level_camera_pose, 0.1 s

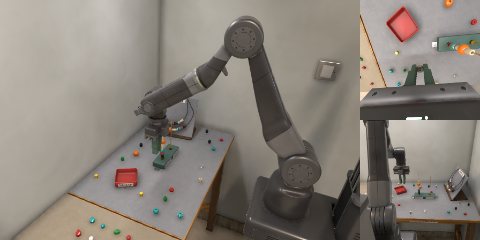R -61 589 857, 0 100 -1, 40 1 92, 16. Base. Camera 748, 3 47 88, 100 -5 0
R485647464500600499540501592016 B500500500

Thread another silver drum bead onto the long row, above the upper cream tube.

R486637473500600500540500592012
